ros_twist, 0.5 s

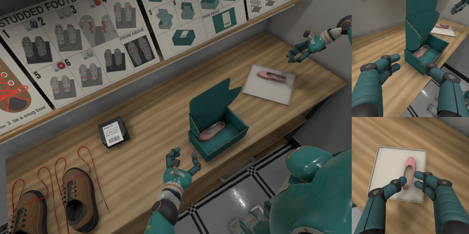R 560 -454 948, 44 39 -81, 67 -74 1, 15, tips 0 -16 145, 12 16 147, -12 16 147. L 392 276 990, 63 -63 -46, -71 -71 1, 42, tips 0 30 145, 12 -29 147, -12 -29 147. Base. Camera 163 376 1636, 51 -20 -84, -50 -86 -10

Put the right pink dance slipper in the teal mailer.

right_twist: {linear: {x: 0.050, y: 0.023, z: -0.126}, angular: {x: -0.26, y: 0.40, z: -0.50}}
right_gripper: {position: 0.026}
right_thumb: {thumb_x: 0.000, thumb_y: -0.011, thumb_z: 0.000}
right_index: {index_x: 0.000, index_y: 0.010, index_z: 0.000}
right_middle: {middle_x: 0.000, middle_y: 0.009, middle_z: 0.000}
left_twist: {linear: {x: 0.000, y: 0.000, z: 0.000}, angular: {x: 0.00, y: 0.00, z: 0.00}}
left_gripper: {position: 0.042}
left_thumb: {thumb_x: 0.000, thumb_y: 0.000, thumb_z: 0.000}
left_index: {index_x: 0.000, index_y: 0.000, index_z: 0.000}
left_middle: {middle_x: 0.000, middle_y: 0.000, middle_z: 0.000}
cmd_vel: {linear: {x: 0.000, y: 0.000}, angular: {z: 0.000}}
